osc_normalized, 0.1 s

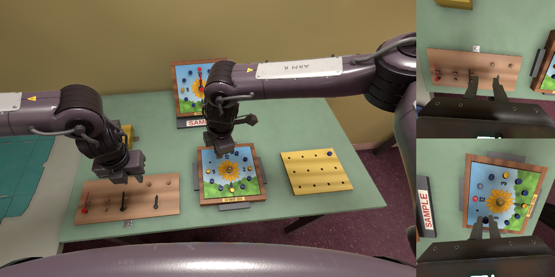R 450 -33 92, 0 0 -100, -95 -30 0, 13. L 353 217 111, 0 0 -100, 10 -99 0, 32. Base. Head 0 56. Camera 127 1 659, 56 0 -83, 0 -100 0

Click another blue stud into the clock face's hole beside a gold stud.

[-0.007, 0.051, -0.064, 0.000, 0.000, 0.000, 1.00, 0.000, 0.000, 0.000, 0.000, 0.000, 0.000, 0.42, 0.000, 0.000, 0.000, 0.000, 0.000]
